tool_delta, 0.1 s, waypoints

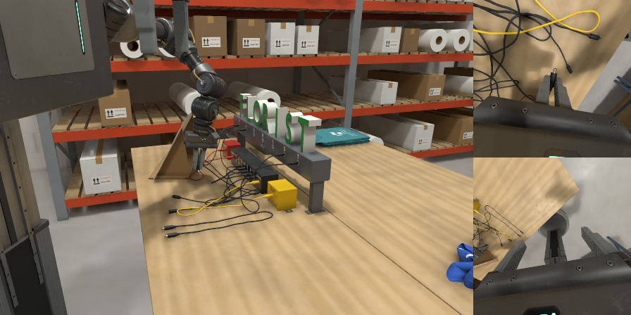R -100 -3 511, 0 100 0, -20 0 -98, 110. L -145 408 1133, -17 99 -1, -92 -16 -37, 11. Base. Camera 530, 0 32 95, 100 1 0

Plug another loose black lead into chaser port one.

R500501500 L484474494503497456489 B500500500
